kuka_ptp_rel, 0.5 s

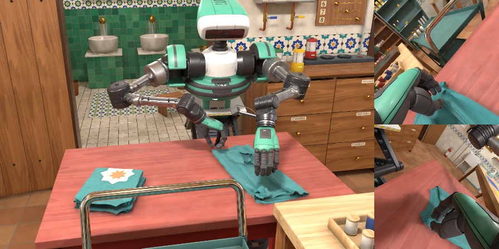R joints 75 57 -68 114 106 -66 -51, 419 -86 41, -1 7 -100, -16 98 7, 5, tips 15 37 124, 21 57 125, 4 57 125, -13 57 122, -27 59 110. L joints 94 12 -78 58 57 -59 33, 722 1 80, 5 -2 -100, -96 28 -5, 14, tips 15 -32 124, 21 -61 125, 4 -62 125, -12 -62 122, -28 -64 110. Torso joints 176. Base. Camera 1730 -342 644, -93 10 -36, 12 99 -1

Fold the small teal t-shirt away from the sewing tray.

R: PTP_REL {A1 1.84, A2 -1.36, A3 -1.47, A4 -2.24, A5 0.77, A6 -0.04, A7 -0.68}
R: GRIP(6.3)
R: SET_thumb({thumb_x -0.1, thumb_y -1.1, thumb_z 0.0})
R: SET_index({index_x 0.0, index_y 1.1, index_z 0.0})
R: SET_ring({ring_x -0.2, ring_y 1.3, ring_z 0.0})
R: SET_little({little_x 0.1, little_y 1.0, little_z 0.0})
L: PTP_REL {A1 -1.91, A2 9.86, A3 1.39, A4 15.47, A5 3.67, A6 -1.71, A7 -5.53}
L: GRIP(12.6)
L: SET_thumb({thumb_x 0.7, thumb_y -2.8, thumb_z -0.4})
L: SET_middle({middle_x 0.0, middle_y 1.0, middle_z 0.0})
L: SET_ring({ring_x 0.0, ring_y 1.1, ring_z 0.0})
L: SET_little({little_x 0.0, little_y 1.1, little_z 0.0})
